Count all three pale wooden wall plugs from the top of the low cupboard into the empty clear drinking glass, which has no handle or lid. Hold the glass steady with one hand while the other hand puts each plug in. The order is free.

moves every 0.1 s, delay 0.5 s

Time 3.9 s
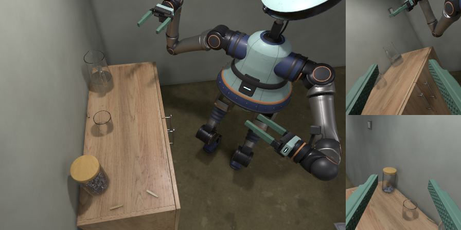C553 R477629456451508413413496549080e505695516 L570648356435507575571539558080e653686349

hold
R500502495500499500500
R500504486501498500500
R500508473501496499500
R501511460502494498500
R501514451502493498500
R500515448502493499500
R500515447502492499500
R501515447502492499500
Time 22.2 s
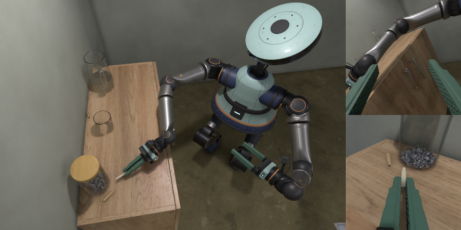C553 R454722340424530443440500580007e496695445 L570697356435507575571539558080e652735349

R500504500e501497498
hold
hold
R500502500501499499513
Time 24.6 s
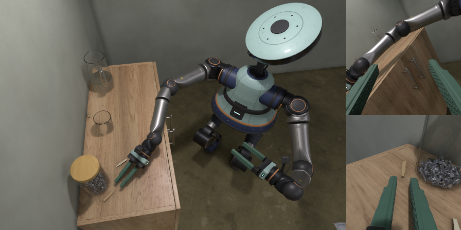C553 R448724325440530426422500563020e501699438 L570697357435507575571539558080e652735349

hold
hold
hold
R500501500500500500480
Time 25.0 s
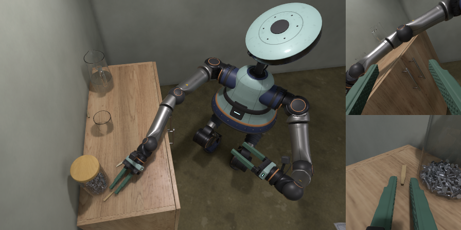C553 R443726319440531426422500563020e509704429 L570697356435507575571539558080e652735349

hold
hold
R499502500
hold
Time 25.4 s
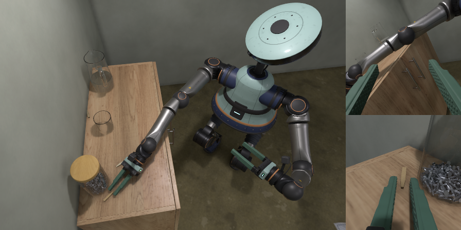C553 R443726318440531426422500563020e513706425 L570697356435507575571539558080e652735349

R500502500500500500500
hold
hold
hold
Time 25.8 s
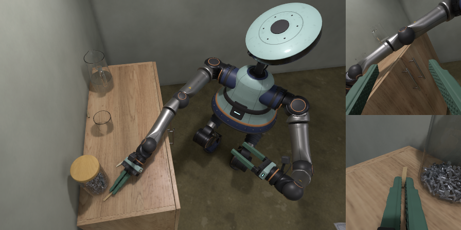C553 R443726318440530426422500563005e513706425 L570697357435507575571539558080e652735349

hold
hold
hold
R500500500500500500500
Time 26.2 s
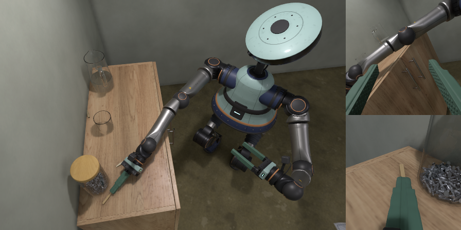C553 R443726318440530426422500563000e513706425 L570697357435507575571539558080e652735349

hold
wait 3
R505493500500499500522
R508494507e476477522
R511496517500500499500e470470531
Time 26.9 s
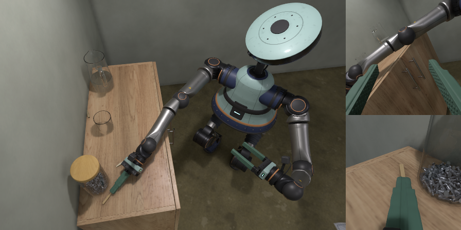C553 R443726318440530426422500563000e513706425 L570697357435507575571539558080e652735349

R514499523e473472534
R520493526500501499500e476477536
R525492532e477481539
R521494538500503499500e480485539
R511497544500507499500e484489535
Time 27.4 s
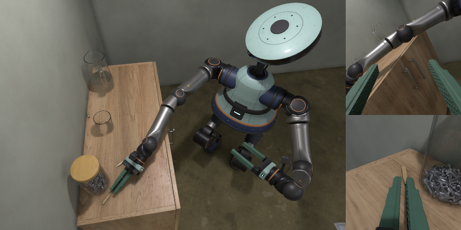C553 R445724319441529425421499562012e508701430 L570697356435507575571539558080e652735349

R501501543501510499500
R494505539501511499500
R492508528501509499500
R494511514501505499500
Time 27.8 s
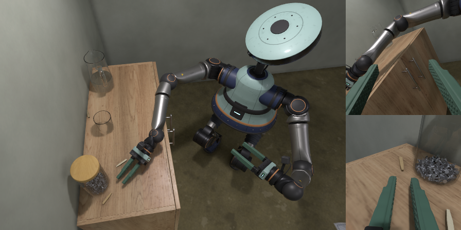C553 R452722331439529426423499563022e497691446 L570697356435507575571539558080e652735349

R496510504
R497508500
R498505499
hold
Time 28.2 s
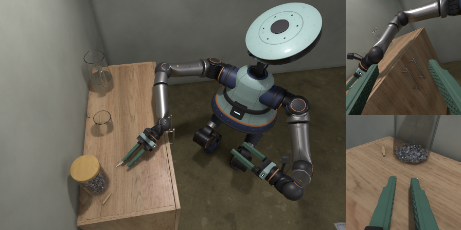C553 R453722350430530435432500573022e491688459 L570697357435507575571539558080e652735349

hold
R500502499500500500478
hold
hold
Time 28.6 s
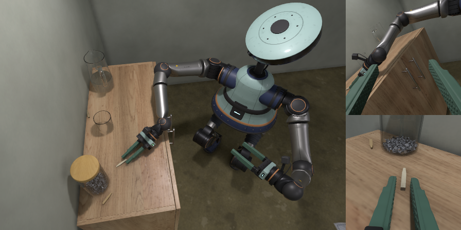C553 R451726354428531438435500576022e490690460 L570697357435507575571539558080e652735349

hold
hold
hold
R501503499
hold
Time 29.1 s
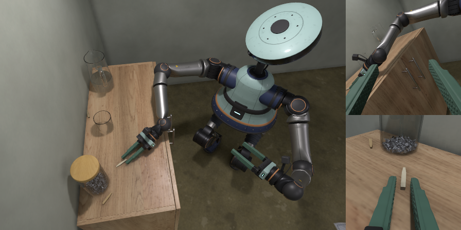C553 R450726353427531438435500576022e490690460 L570697357435507575571539558080e652735349

hold
R502500498
R503497496
R503493488500497499500
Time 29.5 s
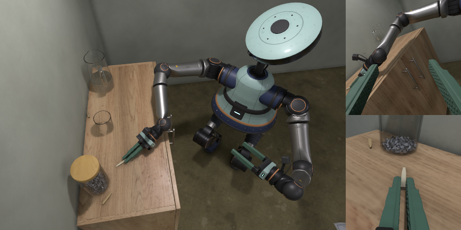C553 R450726353427530438435500576007e490690460 L570697357435507575571539558080e652735349

R502491479500493500500e505495490
R500495469500490500500e506500486
R499499463500488501500e508503480
R497503466499489501500
R496504472499491500500
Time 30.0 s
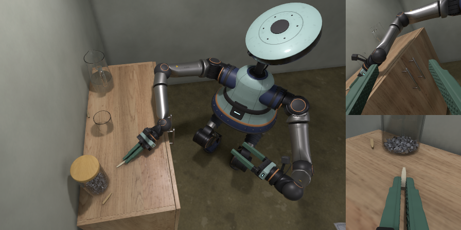C553 R451725352428531438435500576007e490690459 L570697356435507575571539558080e652735349

R494505481
R493505487
R494505493
R497504496
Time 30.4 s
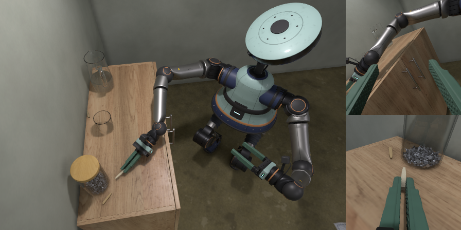C553 R451724338438531428424499565007e493690453 L570697356435507575571539558080e652735349

R499502498
hold
hold
hold
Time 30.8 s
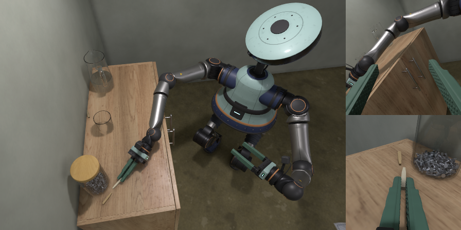C553 R449726330443531424420500560007e496693446 L570697356435507575571539558080e652735349

R497503497500498500500
R494503494500497500500
R492503491
R491503489
R491503487501500500500
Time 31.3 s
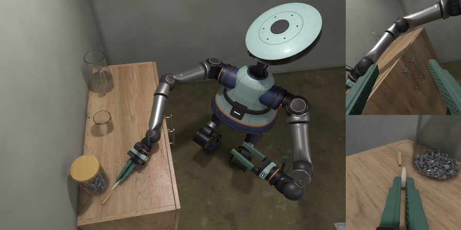C553 R448726330442530424420500561007e497694444 L570697357435507575571539558080e652735349

R491502488
R493502488
R494501489500499500500
R496501491500497500500
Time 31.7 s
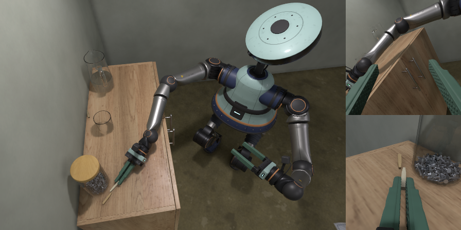C553 R446726327444530423419500558007e499695442 L570697357435507575571539558080e652735349

R498501493499495500500
R500501497500492500500
R503501499500490501500
R504501501500489501500
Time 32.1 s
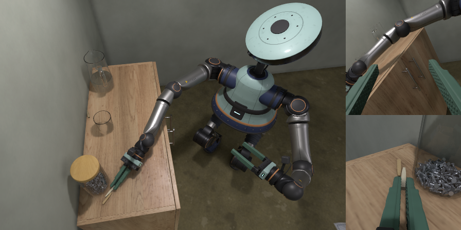C553 R443726322445531423419500558007e505698433 L570697357435507575571539558080e652735349

R506501501501490500500
R507501499501492500500
R508500497500494501500
R508500497500495500500
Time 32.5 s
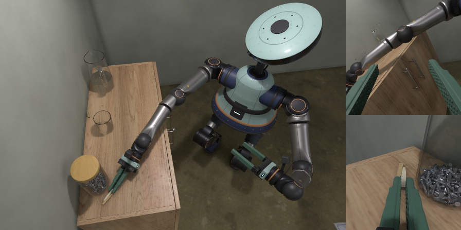C553 R443726319451531418414501551007e509705429 L570697356435507575571539558080e652735349

R508500497500495500500
R508500497500496500500
R508500497500496500500
R506500498500496500500
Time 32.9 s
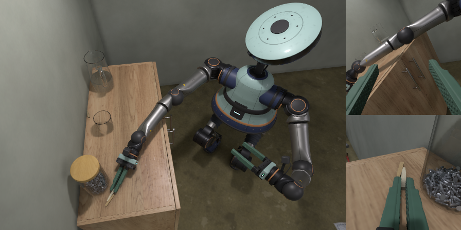C553 R445726319463531412408500539007e507707431 L570697357435507575571539558080e652735349

R505500498500497500500
hold
hold
hold
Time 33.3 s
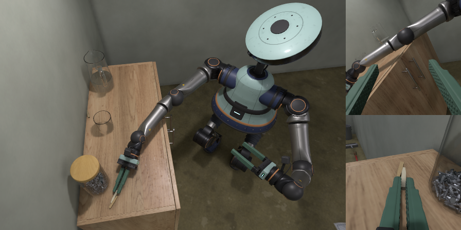C553 R448726318470530410405500532007e507708431 L570697356435507575571539558080e652735349

hold
R502501500500499500500
R505501499500497500500
R507501499501496500500
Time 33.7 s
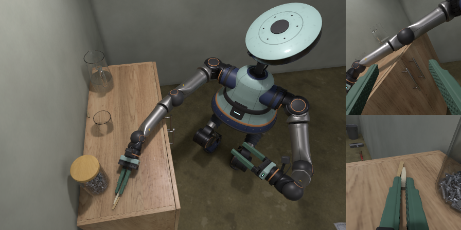C553 R451726317474530408404500528007e507708431 L570697356435507575571539558080e652735349

R510502498501495500500
R510502499500494500500
R510502499500494500500
R509502499500494500500
R510502499501494500500
R511502500501494500500
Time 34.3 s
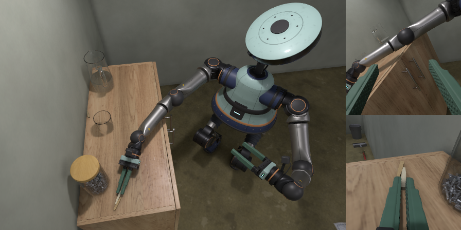C553 R452726317477531408403500524007e507708431 L570697357435507575571539558080e652735349

R511501500500494499500
R509501501500494499500
R510501501500493500500
R510502501500493500500
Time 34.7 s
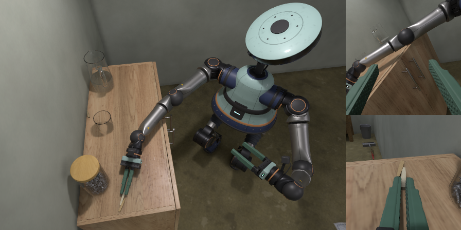C553 R457726316485530406401500516007e506709432 L570697357435507575571539558080e652735349

R510502502501494500500
R510502502501494500500
R508502503500494500500
R508502502500495500500
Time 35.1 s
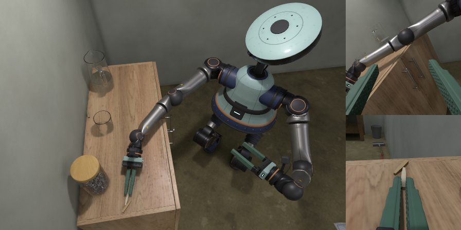C553 R461726317493530405400500507007e506709432 L570697356435507575571539558080e652735349

R506502502501496500500
R504502501
hold
hold
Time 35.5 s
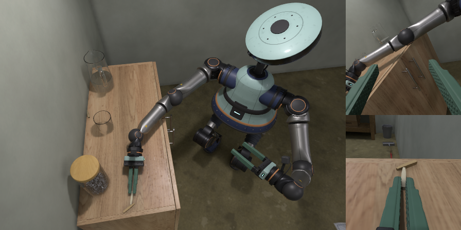C553 R465726317502530405400500498007e506709432 L570697357435507575571539558080e652735349

R500497500
R500493499500502500500
R500489493500506500500
R498490486500511500500
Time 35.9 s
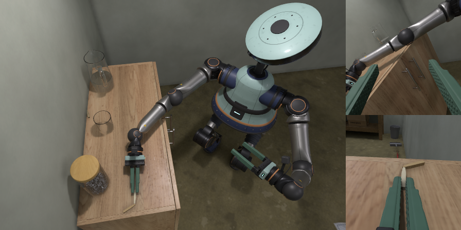C553 R468726318508530405400500492007e505709433 L570697356435507575571539558080e652735349

R498492480500515500500
R498495480500518500500
R499498482499518500500
R500499485499517500500
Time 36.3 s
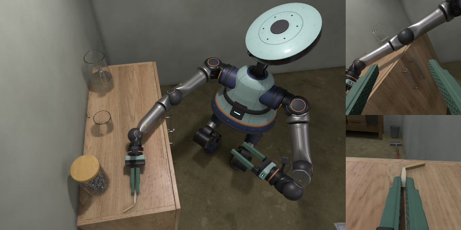C553 R468725318507531405400500493007e504709434 L570697356435507575571539558080e652735349

R502499489500515499500
R503499493500513499500
R503501495500512499500
R503503496500513499500
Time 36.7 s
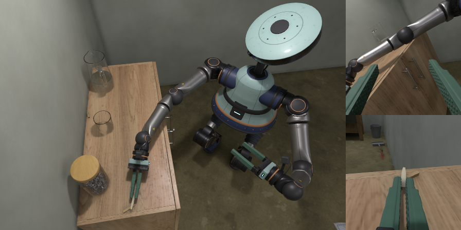C553 R467722311487532406401500514007e506706431 L570697356435507575571539558080e652735349

R503502498500515499500
R505502500500517499500
R507503503500519499500e520506488
R508506504499517500500
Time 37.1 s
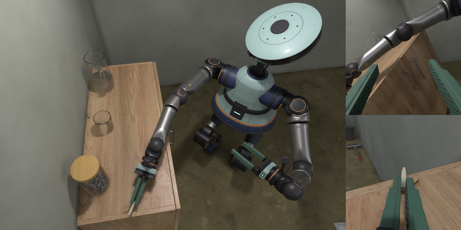C553 R468722306465531411407499536007e512700426 L570697357435507575571539558080e652735349

R505509504499513500500
R504509502500507500500
R502508500500503500500
R498506500500501500500
